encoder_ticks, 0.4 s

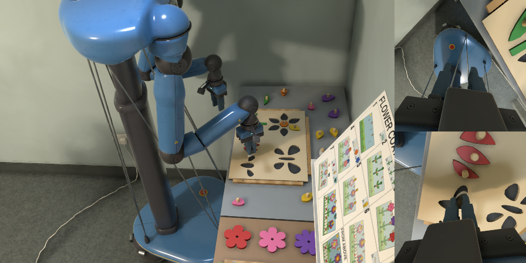R joints -18 -17 127 0 -110 -88, 310 -142 60, 0 -1 -100, 96 28 0, 11. L joints -22 -33 139 0 -106 49, 221 160 73, 1 0 -100, 46 -89 0, 35. Torso joints 665. Base. Camera 133 -1282 1185, -1 76 -65, 99 -9 -13
1842,1857,3488,2043,799,1044,11,1801,1677,3627,2046,843,2603,35,665,0,0,2048

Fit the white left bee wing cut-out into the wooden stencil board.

1844,1850,3462,2048,832,1038,1,1801,1676,3627,2046,843,2603,34,665,0,0,2048
